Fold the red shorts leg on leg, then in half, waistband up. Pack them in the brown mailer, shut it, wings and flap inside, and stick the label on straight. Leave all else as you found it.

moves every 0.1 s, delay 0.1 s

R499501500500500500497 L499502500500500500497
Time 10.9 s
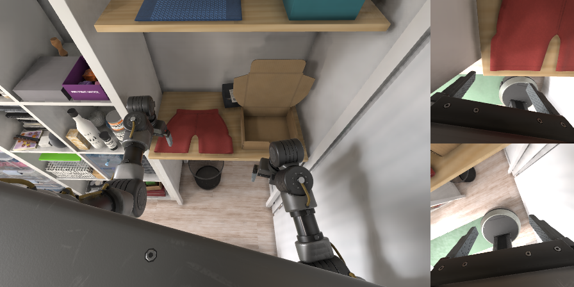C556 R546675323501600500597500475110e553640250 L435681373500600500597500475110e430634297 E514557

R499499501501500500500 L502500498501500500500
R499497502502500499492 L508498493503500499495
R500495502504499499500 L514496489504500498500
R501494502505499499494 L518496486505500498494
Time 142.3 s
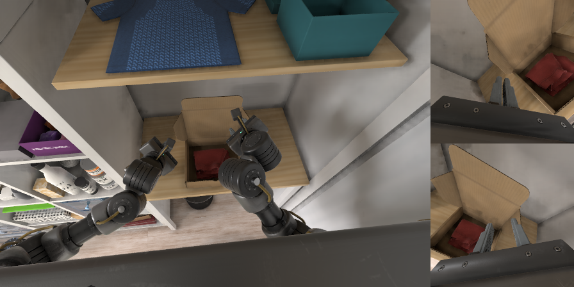C558 R518634354485559579571451550038e549639262 L460652349514555582559562449005e396631253 E494557

hold
hold
R501495500502498498511 L501500497501502502495
R503493504504496496500e515500510 L500500497502504504500
R504490506505495494500e513500507 L499499498502505506500
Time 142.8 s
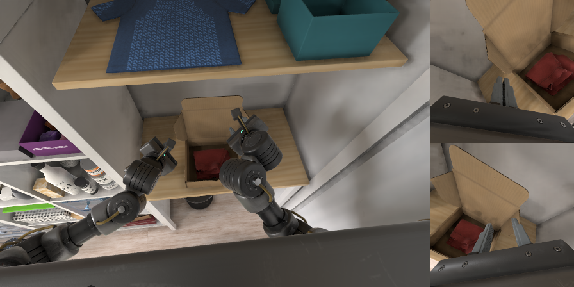C558 R519633355485558580569448550048e550639262 L460652349514555582557563448000e395631253 E494557

R504487506506494493500e509500504 L499499499502506507500
R503485506507494493500e511500505 L498500499503507507500
R502486507507493492500e518500510 L498501499503507508500
R500485507507492491500 L499500499503508509500
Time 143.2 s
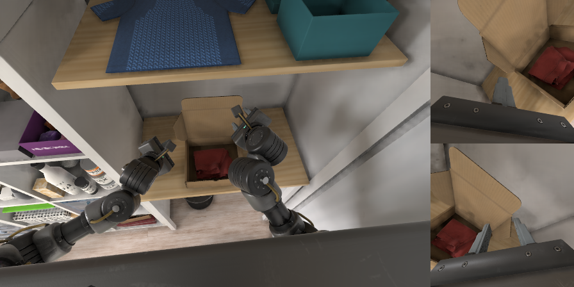C558 R520629360483552583559438551049e553640261 L459652350516554583545570445000e391628254 E494557

R499484507507491491500 L499500500504508509500
R497484506508491491500 L499500501504509510500
R495484505508491490500 L499500502504509510500
R493485504507491490500 L498500502503509510500
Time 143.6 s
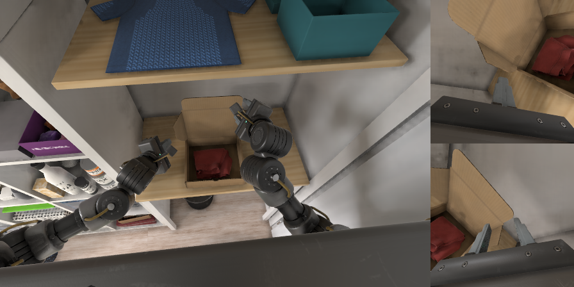C558 R521624364479546586543425551049e564640264 L458652351519552583528579445000e387626255 E494557

R491487503506491490500 L499501502503508509500
R490490502505491490500 L499501504504508509500
R490494501505491490500 L500501505504508510500
R491497500504491490500 L500500506503508509500
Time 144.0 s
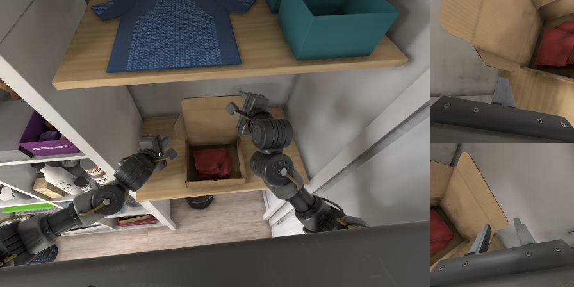C558 R518619368474543587521415548049e575637271 L457652353522551583507584447000e384622259 E494557

R491500499503491491500 L500499509503508508500
R490503499502492491500 L499500510503507508500
R490504498502493492500 L499500511502506507500
R491504498502494493500 L499500510502506506500
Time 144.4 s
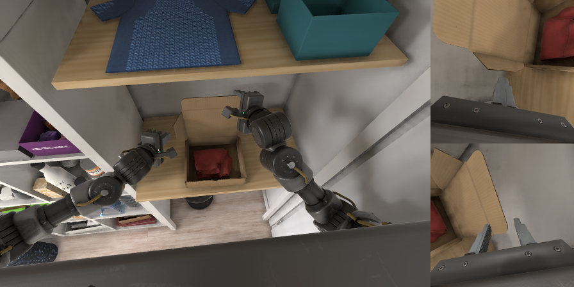C558 R515620369470544585506412548049e580635273 L457652358525550583493586450000e382619262 E494557

R492504497501495495500 L499500508502505505500
R494503497 L499500504
hold
hold
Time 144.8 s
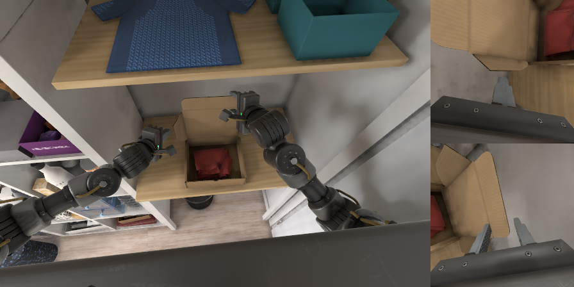C558 R514622369468545583498412547049e581635274 L457652361526550582485587452000e381617265 E494557

hold
Re487502500
Re476506494
R498500497501500499500e469508490
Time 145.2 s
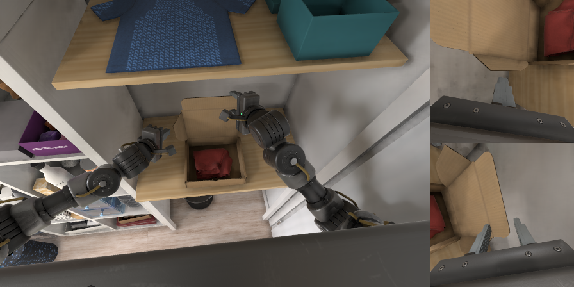C558 R514622369467545583498412547049e580635273 L457652361526550582486587452000e381617265 E494557

Re468507490
R498500498
hold
hold
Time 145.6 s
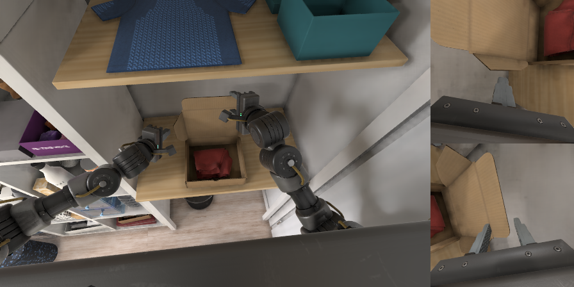C558 R514621369468545583497411546049e571639267 L457651361526550582486587452000e381617266 E494557

hold
hold
R497502501
R495504505500500500497 L500501498
